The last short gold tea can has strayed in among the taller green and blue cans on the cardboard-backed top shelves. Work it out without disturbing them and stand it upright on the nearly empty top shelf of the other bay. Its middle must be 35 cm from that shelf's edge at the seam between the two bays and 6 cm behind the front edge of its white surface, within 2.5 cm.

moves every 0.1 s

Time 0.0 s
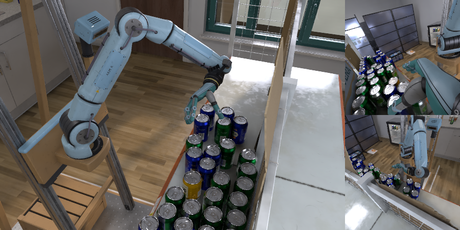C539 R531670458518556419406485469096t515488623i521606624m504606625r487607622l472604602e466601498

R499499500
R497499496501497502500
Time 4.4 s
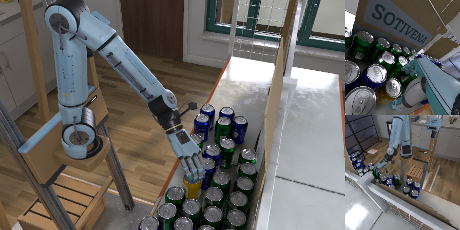C539 R516694419511598484554481418083t515498625i521596626m504596625r488597621l472597606e425582466

R501540495
R500535498
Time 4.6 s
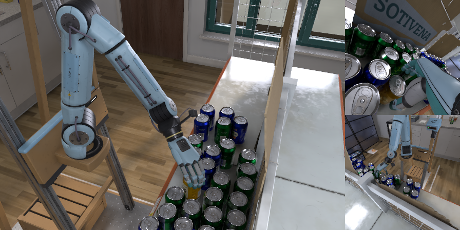C539 R517701418511598484554481418083t515498625i521596626m504596625r488597621l472597606e433583467

R499530500
R499523500e527507508
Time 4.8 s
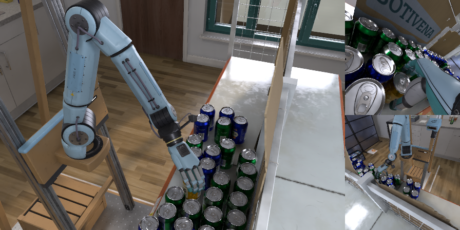C539 R517706418511598484554481418083t515498625i521596626m504596625r488597621l472597606e438584468

R499517501
R499510501
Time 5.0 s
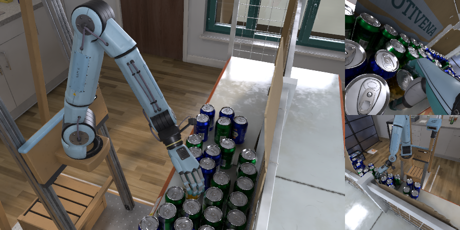C539 R517709418511598484554481418083t515498625i521596626m504596625r488597621l472597606e442585469

hold
hold
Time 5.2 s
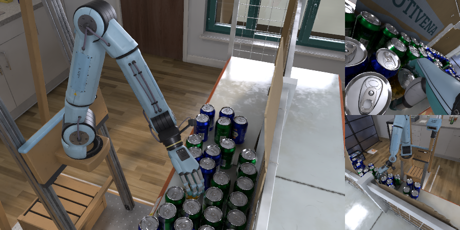C539 R517709418511598484554481418083t515498625i521596626m504596625r488597621l472597606e444586470

Rm500498500r500498500l500498501
Rt500504500i500496500m500495500r500494500l500496502
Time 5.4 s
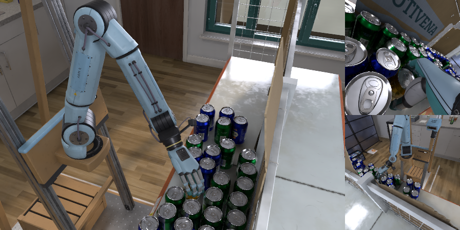C539 R517709418511598484554481418083t515498625i521596626m504596625r488596621l472597606e444586470

Rt500507500i500493500m500491500r500491500l500493503
Rt500510500i500490500m500490500r500489500l500491502
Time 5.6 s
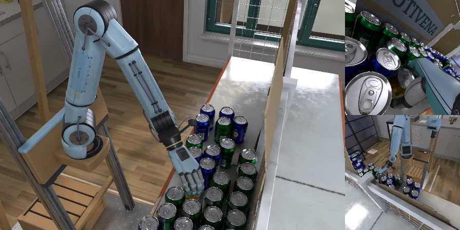C539 R517709418511598484554481418072t515503625i521590626m504589625r488589621l472592608e444586470

Rt500510500i500490500m500489500r500489500l500489501
Rt500510500i500490500m500495500r500495500l500495500
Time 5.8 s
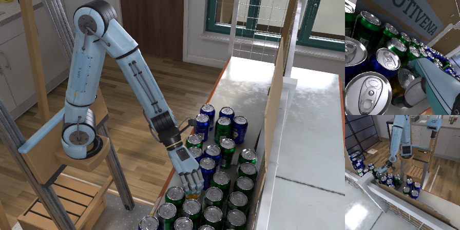C539 R517709418511598484554481418064t515507625i521586626m504585625r488584621l472586609e444586470

Rt500499500i500502500m499500500r500497500l500497500
Rt501510500i500497500m500498500
